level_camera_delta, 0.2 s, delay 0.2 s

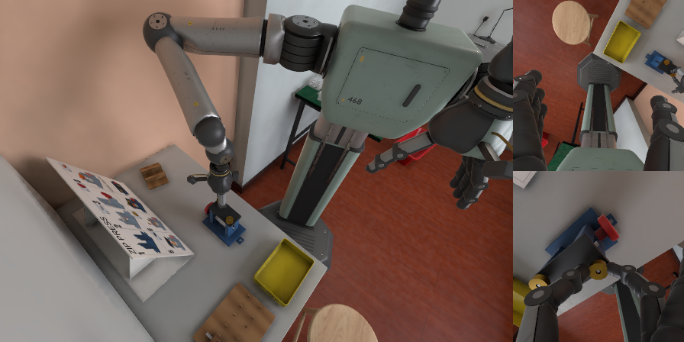R -36 694 459, 1 100 0, -26 0 97, 17, tips 0 -19 144, 23 97 134, 0 16 146, -23 96 135. L 318 285 259, 0 100 0, -96 0 28, 126, tips 0 76 145, 23 -74 147, 0 -74 147, -23 -74 147. Base. Camera 1560, 10 75 65, 99 -13 0

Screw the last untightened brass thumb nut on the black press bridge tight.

R501499499501598500485t500513495i500492506m500476490r500491506 L500500500
